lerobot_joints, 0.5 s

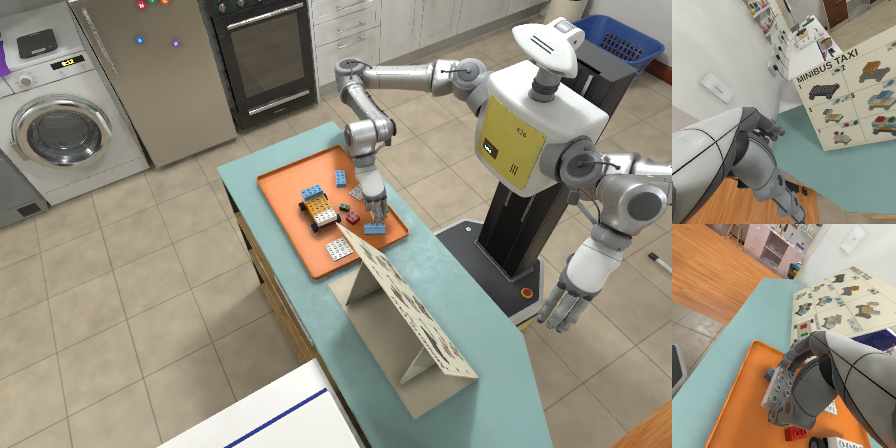R joints 65 59 -56 130 85 -60 5, 520 -75 65, -1 0 -100, 21 98 0, 57, tips 12 13 134, 26 86 135, 7 87 135, -11 43 66. L joints 53 131 -32 139 98 -67 67, 424 460 290, 0 0 -100, -91 -42 0, 104, tips 9 10 133, 25 -112 135, 6 -113 135, -11 -113 131. Torso joints 606. Base. Camera 977 633 1089, -25 -55 -79, -88 47 -5
{"right_j1.pos": 64.8, "right_j2.pos": 59.4, "right_j3.pos": -56.2, "right_j4.pos": 129.9, "right_j5.pos": 85.4, "right_j6.pos": -60.1, "right_j7.pos": 4.8, "right_grip.pos": 55, "right_thumb_x.pos": 12.5, "right_thumb_y.pos": 13.2, "right_thumb_z.pos": 133.9, "right_index_x.pos": 26.0, "right_index_y.pos": 86.3, "right_index_z.pos": 135.3, "right_middle_x.pos": 7.2, "right_middle_y.pos": 86.6, "right_middle_z.pos": 134.9, "right_ring_x.pos": -10.7, "right_ring_y.pos": 43.2, "right_ring_z.pos": 65.9, "left_j1.pos": 52.9, "left_j2.pos": 131.0, "left_j3.pos": -31.7, "left_j4.pos": 138.6, "left_j5.pos": 97.6, "left_j6.pos": -66.8, "left_j7.pos": 66.9, "left_grip.pos": 100, "left_thumb_x.pos": 8.8, "left_thumb_y.pos": 9.9, "left_thumb_z.pos": 133.1, "left_index_x.pos": 24.9, "left_index_y.pos": -112.5, "left_index_z.pos": 134.8, "left_middle_x.pos": 6.5, "left_middle_y.pos": -112.6, "left_middle_z.pos": 135.3, "left_ring_x.pos": -11.4, "left_ring_y.pos": -113.2, "left_ring_z.pos": 131.3, "t1.pos": 605.9, "forward.pos": 0.0, "left.pos": 0.0, "turn_left.pos": 0.0}

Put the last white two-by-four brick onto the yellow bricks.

{"right_j1.pos": 63.4, "right_j2.pos": 63.2, "right_j3.pos": -55.3, "right_j4.pos": 129.8, "right_j5.pos": 68.1, "right_j6.pos": -64.3, "right_j7.pos": 34.9, "right_grip.pos": 41, "right_thumb_x.pos": 16.4, "right_thumb_y.pos": 57.0, "right_thumb_z.pos": 121.7, "right_index_x.pos": 24.0, "right_index_y.pos": 63.1, "right_index_z.pos": 131.3, "right_middle_x.pos": 5.9, "right_middle_y.pos": 63.7, "right_middle_z.pos": 129.0, "right_ring_x.pos": -10.7, "right_ring_y.pos": 44.5, "right_ring_z.pos": 61.0, "left_j1.pos": 52.9, "left_j2.pos": 131.0, "left_j3.pos": -31.7, "left_j4.pos": 138.6, "left_j5.pos": 97.6, "left_j6.pos": -66.8, "left_j7.pos": 66.9, "left_grip.pos": 100, "left_thumb_x.pos": 8.8, "left_thumb_y.pos": 9.9, "left_thumb_z.pos": 133.1, "left_index_x.pos": 24.9, "left_index_y.pos": -112.5, "left_index_z.pos": 134.8, "left_middle_x.pos": 6.5, "left_middle_y.pos": -112.6, "left_middle_z.pos": 135.3, "left_ring_x.pos": -11.4, "left_ring_y.pos": -113.2, "left_ring_z.pos": 131.3, "t1.pos": 605.9, "forward.pos": 0.0, "left.pos": 0.0, "turn_left.pos": 0.0}
